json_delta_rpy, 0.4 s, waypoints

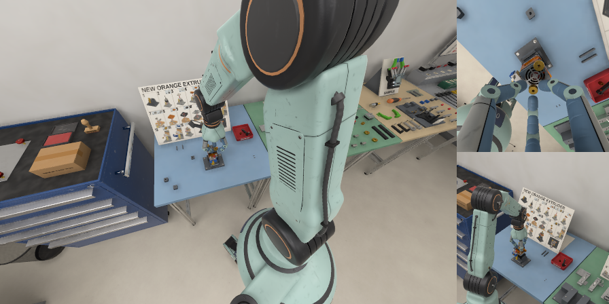R 375 -45 141, 0 0 -100, 4 -100 0, 23, tips 0 -20 147, 17 9 146, -17 10 146. Base. Camera 28 164 678, 45 -36 -82, -63 -77 0

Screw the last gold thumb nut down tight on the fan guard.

{"arm": {"position": {"x": 0.0, "y": 0.0, "z": 0.8}, "rotation": {"roll": -0.2, "pitch": 0.5, "yaw": 51.4}, "thumb": {"thumb_x": 0.0, "thumb_y": 0.6, "thumb_z": 0.0}, "index": {"index_x": -0.4, "index_y": 0.1, "index_z": 0.0}, "middle": {"middle_x": 0.3, "middle_y": -0.4, "middle_z": 0.0}}, "base": {"forward": -0.1, "left": 0.1, "turn_left": 0.0}}
